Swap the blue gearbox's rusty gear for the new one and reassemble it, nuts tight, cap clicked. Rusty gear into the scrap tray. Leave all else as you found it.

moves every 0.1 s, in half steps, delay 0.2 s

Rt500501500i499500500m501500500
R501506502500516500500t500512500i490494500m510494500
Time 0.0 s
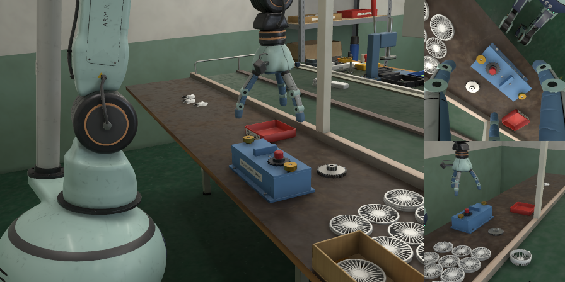C520 R531567477500600500442500582142t500418647i571541647m429541647e458464452

R503516503500542500500
R505524505500558500500t500511499i491495499m509495499
R506526507500562500500t500507499i491495499m509495499
R504526507500564500500t500506500i490495500m510495500
R504526505500564500500t500505500i490494500m510494500
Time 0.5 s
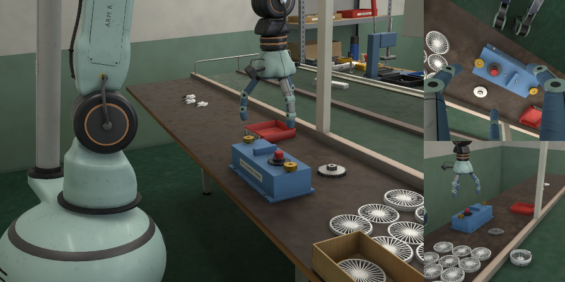C520 R533572478500600500483500599116t500433646i557533646m443533646e461465453

R505526505500562500500t500506500i489494500m511494500
R505526505500564500500t500507500i490494500m510494500
R506526507500564500500t500508500i490494500m510494500
R504526505500562500500t500508500i490494500m510494500
R504524505501554498500t500508500i490494500m510494500
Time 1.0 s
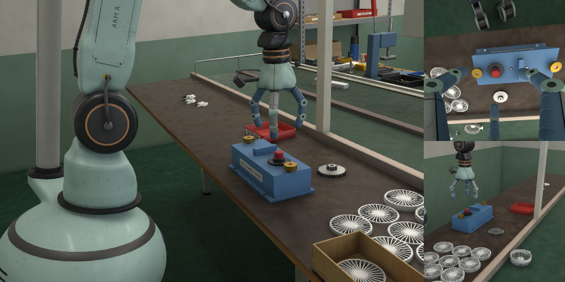C520 R534579480499600500542501591086t500443647i542524647m458524647e467466455

R503526503501538498500t500509500i490494500m510494500
R501520502500522500500t500510500i490494500m510494500
Rt500512500i490494500m510494500
Rt500512500i489494500m511494500
Rt500512500i496497500m504497500
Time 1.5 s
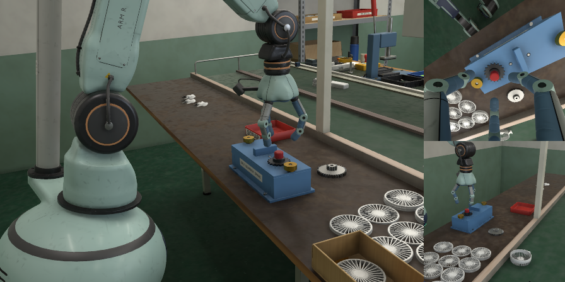C520 R534584481500600500563500577057t500456647i529517647m471517647e470467457

Rt500512500i495497500m505497500
Rt500512500
Rt500506498i489494496m511494496
Rt500499500i499499500m501499500
R502508499t500508497i490494495m510494495
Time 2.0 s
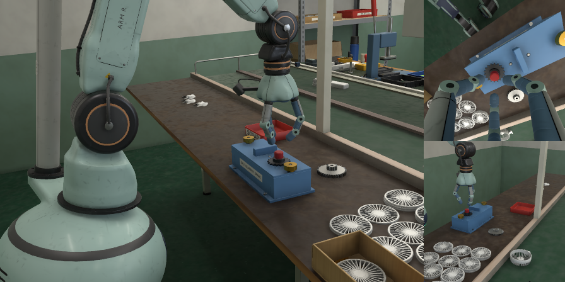C520 R534584481500600500563500578029t500474646i518510645m482510645e470467457

R502522501t500521492i478488487m522488487
R502534501t500501500i500500501m500500501
R502540499t500495503i510506505m490506505
R500536500i514509507m486509507
R500526500
